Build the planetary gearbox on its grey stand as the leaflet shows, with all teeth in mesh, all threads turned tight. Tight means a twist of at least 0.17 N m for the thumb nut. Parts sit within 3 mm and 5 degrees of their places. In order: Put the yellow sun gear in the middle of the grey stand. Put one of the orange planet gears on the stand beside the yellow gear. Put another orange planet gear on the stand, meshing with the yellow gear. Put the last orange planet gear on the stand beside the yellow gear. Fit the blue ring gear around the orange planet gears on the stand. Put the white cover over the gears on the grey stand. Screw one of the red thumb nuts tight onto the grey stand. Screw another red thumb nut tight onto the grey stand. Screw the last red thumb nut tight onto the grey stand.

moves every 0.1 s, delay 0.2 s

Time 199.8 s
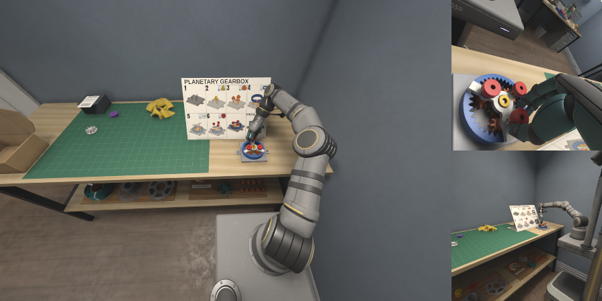C552 R535636373501600501427501431019t512522604i520553606m505554605e562580316

hold
hold
hold
R500500500499506501500t502512497i499494498m500496498
R500500500499514501500
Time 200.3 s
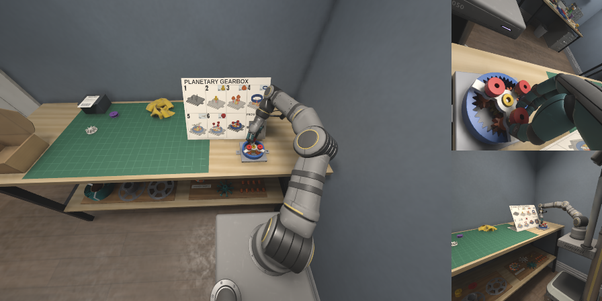C552 R535637373501600501427501431019t512522604i520553606m505553605e562581316

R500500500499532501500
R500500500500548500500
R500500500500559500500
R500500500500563501500
R500500500500564501500
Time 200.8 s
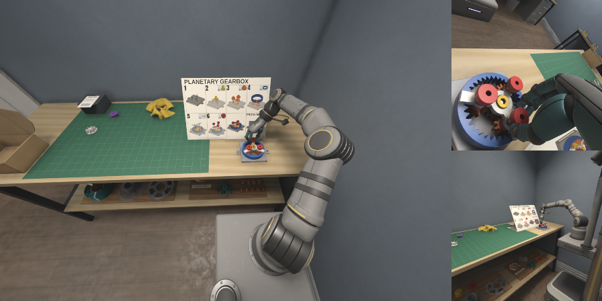C552 R535637373501600500403501476018t512522604i521553605m505553605e568572307

R500500500500565501500
R500500500500565500500
R500500499500564500500
R500501499500561500500
R500501499500558499500
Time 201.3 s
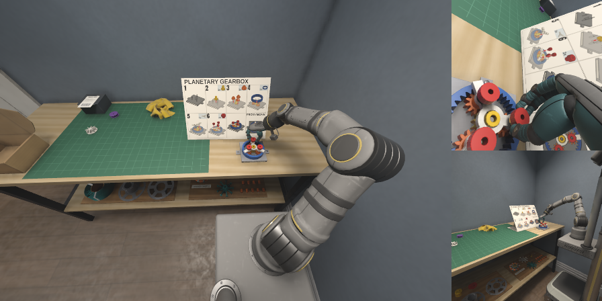C552 R535638373500600499426500568018t511522604i521552605m505554605e561555288

R500501500500551499500t505512497m500494498
R500500500501543500500
R499500500501536500500t504510497i498492498
R499500499500533500500
R498500499500535500500
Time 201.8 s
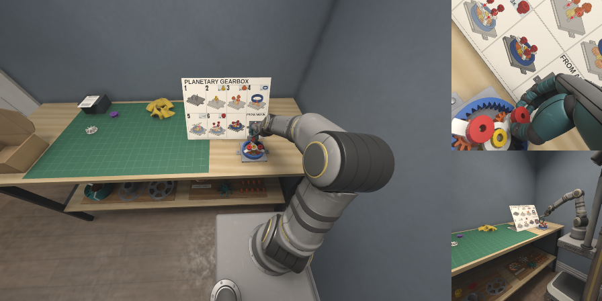C552 R535638373500600500493500600018t512523604i521554606m506555605e542548281

R499500500500539499500
R499500500500542498500
R500500501500549498500
R500500501500556498500
R500500500500562498500
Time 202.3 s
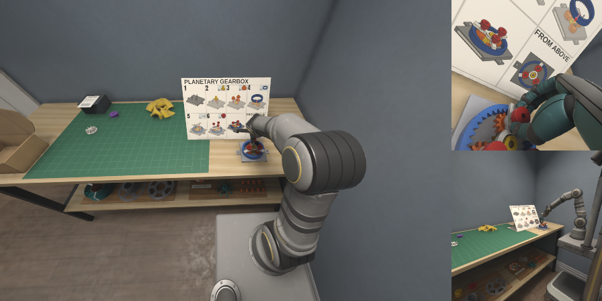C552 R535638373499600500551501586018t513524604i521554606m506555605e534549283

R500500500500564498500e472521536
R499500500499565499500
R499500500499563499500
R499500500499547499500
R499500500499527499500t501509498i498494498m500495498
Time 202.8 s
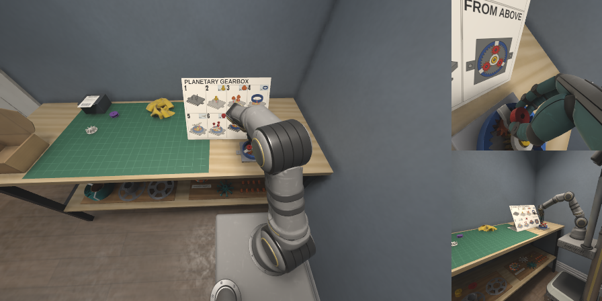C552 R535638373499600500600501507018t514523604i520553606m506554605e524558298

R499500499500511500500t500504499i499497499m500498499
R499500500500503500500t500499500i500501500m500501500
R499500500500483500500t500499500m500501500
R499500500499459500500t500498500i500501500m500501500
R500500500500440500500t500498500i500502500m500502500
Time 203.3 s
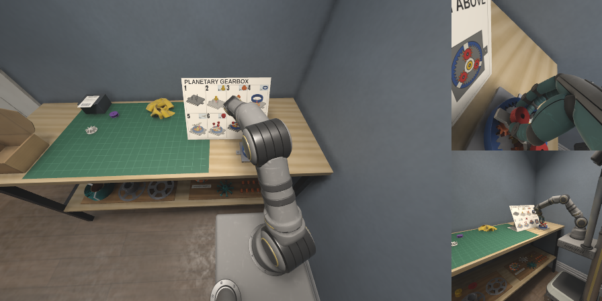C552 R535638373500600500599500487021t513522604i520555606m506556605e523561302

R500499500500433500500t500497500i500503500m500503500
R500499500500431500500t500499500m500503500
R500499499500432500500t500499500i500504500
R499500499500441500500
R500500500501452500500
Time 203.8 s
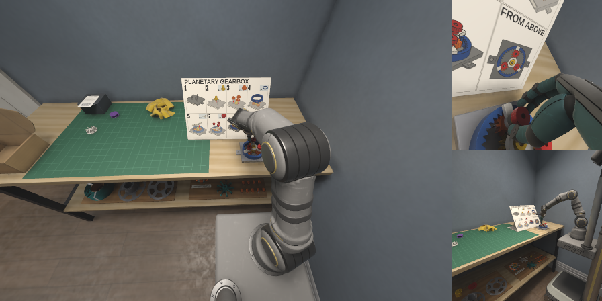C552 R535638373500600499567501574027t513520604i521559606m506559605e531550286

R500500501500460501500
R501499501500464501500i499499500
R501499501500466500500t499499501
R502499501501467500500
R501500501501468500500
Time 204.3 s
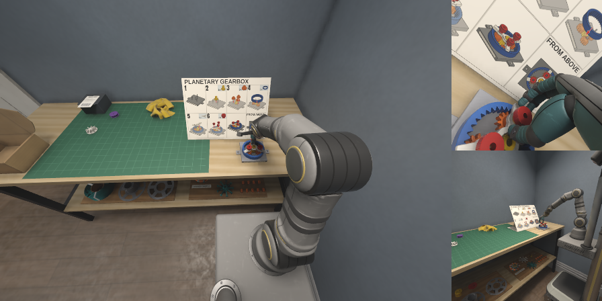C552 R535638372500600499509501600028t513519604i520560606m506560605e539548281

R501499501501468500500
R500500501500460500500
R500499501500448500500e543514518
R500499502500437501500
R501498502501432502500
